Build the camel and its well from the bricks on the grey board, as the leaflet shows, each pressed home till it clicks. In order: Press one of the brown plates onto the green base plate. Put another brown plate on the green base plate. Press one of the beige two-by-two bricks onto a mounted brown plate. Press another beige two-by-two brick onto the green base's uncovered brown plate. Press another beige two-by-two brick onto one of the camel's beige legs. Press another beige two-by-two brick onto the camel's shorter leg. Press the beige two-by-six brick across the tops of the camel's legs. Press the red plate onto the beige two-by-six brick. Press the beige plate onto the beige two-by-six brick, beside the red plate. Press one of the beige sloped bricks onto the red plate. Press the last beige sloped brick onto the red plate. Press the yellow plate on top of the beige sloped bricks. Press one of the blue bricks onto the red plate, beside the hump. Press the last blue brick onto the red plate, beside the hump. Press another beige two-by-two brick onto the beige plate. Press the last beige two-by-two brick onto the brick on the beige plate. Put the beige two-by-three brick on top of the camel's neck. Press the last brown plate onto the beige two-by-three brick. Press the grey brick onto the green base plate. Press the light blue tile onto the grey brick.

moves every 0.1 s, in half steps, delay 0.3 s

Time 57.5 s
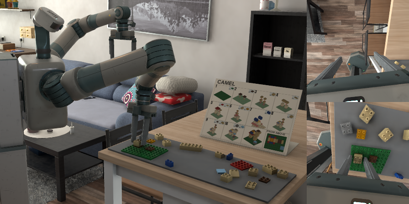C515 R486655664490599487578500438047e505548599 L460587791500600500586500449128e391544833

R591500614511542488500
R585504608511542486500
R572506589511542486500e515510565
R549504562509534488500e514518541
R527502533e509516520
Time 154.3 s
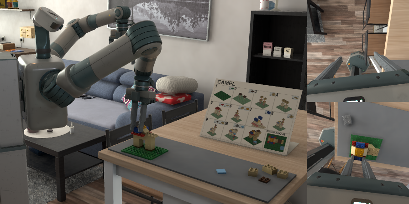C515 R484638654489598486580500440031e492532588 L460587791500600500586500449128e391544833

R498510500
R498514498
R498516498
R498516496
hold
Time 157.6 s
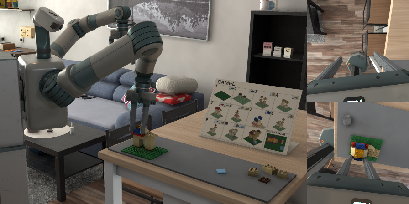C515 R484639655489598486580500440047e493532589 L461587791500600500586500449128e391544833

R513400471498454500500e462482454
R546408456498452502500e467504440
R581434441498452502500e481530437
R609476435496452502500
R623510431496454500500
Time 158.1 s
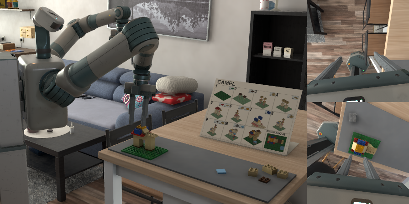C515 R485628652493598484590500457047e488529585 L460587791500600499586500449128e391544833

R629532432496452500500
R629540434496452500500
R629542434496452498500
R629542434496452498500e515554479
R631544434496452496500e517552485
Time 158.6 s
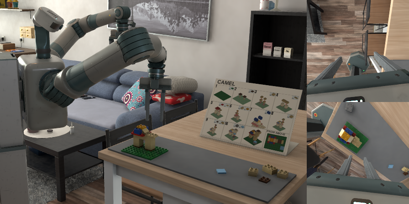C515 R505623640497598481599501490047e486537573 L461587791500600500586500449128e391544833

R631544434496452496500e517548489
R631544434496452496500e516542495
R631542436496452496500e518538501
R631542436496452496500e520536505
R631542436496452496500e522534509
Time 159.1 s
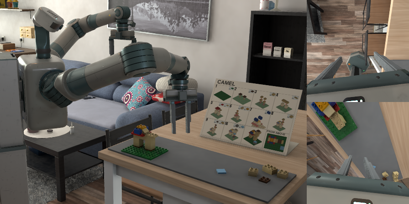C515 R532632626504598480597501524047e488548568 L461587791500600500586500449128e391544833

R631544436498452496500
R631544436498452496500e529518529
R631544438498452496500e532516537
R631542438496452496500e538512550
R627540442496452496500e541514558
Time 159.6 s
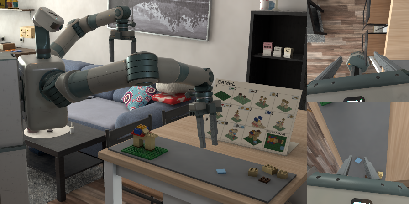C515 R559640613512597481584501555047e491555568 L461587791500600500586500449128e390544833

R621536443498452494500e542520556
R604530453498452494500e536524550
R584524462498454494500e528526539
R553514476498466494500
hold
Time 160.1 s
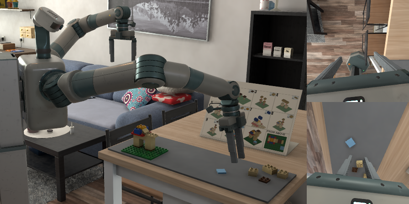C515 R585649601518597485561501579047e498558576 L461587791500600500586500449128e390544833

hold
hold
hold
hold
R498510502
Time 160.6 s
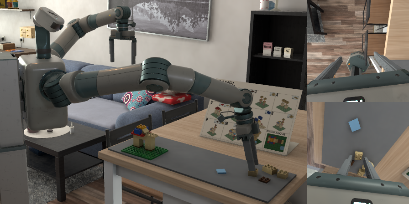C515 R596653595523597489543500591047e502561580 L461587791500600500586500449128e390544833

R500522502
R500530502
R500526502e513512519
R498516502
hold
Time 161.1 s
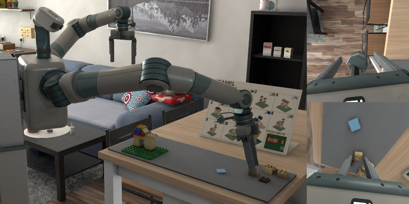C515 R596654596524597489542500591047e502562581 L461587791500600500586500449128e390544833

hold
hold
R498498500500500500460
R498498500500500500460
R498498502500500500469
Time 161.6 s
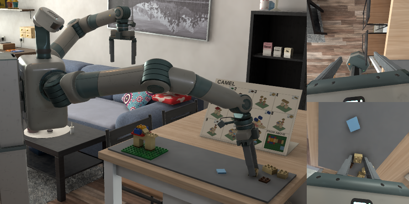C515 R597658596524597489543500590047e503563582 L461587791500600500586500449128e390544833

hold
R496494502
R490476504500502500500
R480458509500504500500
R453446526500506500500
R422444543500506500500
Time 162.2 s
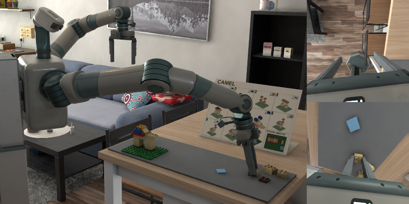C515 R596658596523597489543500590031e503563582 L461587791500600500586500449128e390544833

R395452557500506500500
R381460565500508502500
R375468569500508502500
R375470571500508502500
R373470572500506502500e468452489
